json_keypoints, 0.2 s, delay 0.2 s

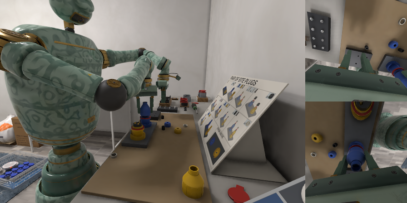R 403 63 102, 0 0 -100, -94 -34 0, 49. L 467 269 111, 0 0 -100, 0 -100 0, 30. Camera 572 -614 303, -19 96 -22, 98 19 -1
{"right": {"points": [402.8, 63.1, 221.8, 435.6, 75.2, 102.0, 371.0, 51.8, 101.6]}, "left": {"points": [466.7, 268.9, 230.5, 467.0, 244.2, 110.5, 467.0, 293.8, 110.6]}}

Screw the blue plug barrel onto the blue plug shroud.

{"right": {"points": [402.7, 63.6, 213.8, 430.9, 73.8, 94.0, 375.7, 53.6, 93.7]}, "left": {"points": [466.7, 268.6, 230.6, 467.1, 244.0, 110.6, 467.1, 293.5, 110.7]}}
